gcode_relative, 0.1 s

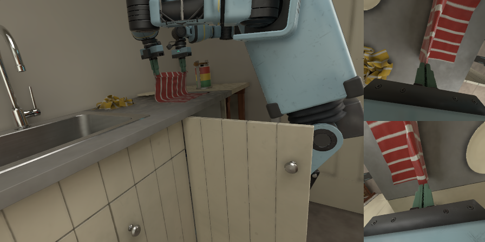R 547 -149 1057, -2 1 -100, 100 -5 -2, 1. L 558 91 1060, -1 -9 -100, -100 5 1, 2. Base. Camera -75 843 1064, 55 -80 -26, -84 -53 -12

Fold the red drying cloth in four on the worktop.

T1 G91 G1 X-4.6 Y-0.1 Z-3.4 A0.0 B0.0 C0.0 S0.0
T2 G91 G1 X-4.8 Y0.4 Z-3.6 A0.0 B0.0 C0.0 S0.0
